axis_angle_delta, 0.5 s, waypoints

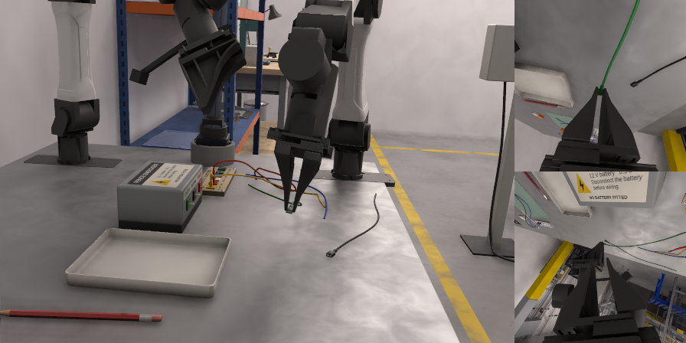R 313 22 1040, 57 43 -70, -82 17 -55, 20. L 432 169 922, 35 -16 -92, 15 98 -11, 9. Camera 1118 141 1168, -96 -3 -28, -5 100 4

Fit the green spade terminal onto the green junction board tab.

right position: 0.0 0.0 0.0
left position: -3.0 -1.7 4.8; rotation: -0.73 0.52 0.45 32.7; gripper: 0.0
